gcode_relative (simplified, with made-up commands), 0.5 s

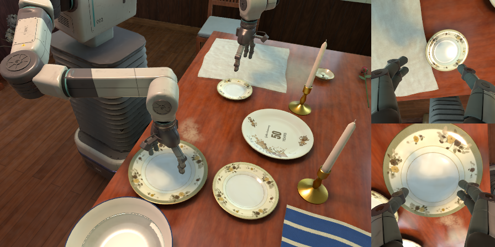R 674 -398 71, 0 -1 -100, -99 15 0, 99, tips 0 -59 146, 12 57 146, -12 57 146. L 673 153 127, 1 0 -100, 0 -100 0, 100, tips 0 59 146, 12 -58 147, -12 -59 147. Camera 992 -799 714, -38 61 -70, 85 53 0

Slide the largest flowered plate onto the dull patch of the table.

T1 G91 G1 X1.0 Y1.5 Z-15.5 A0.7 B-0.1 C0.0 S99.9
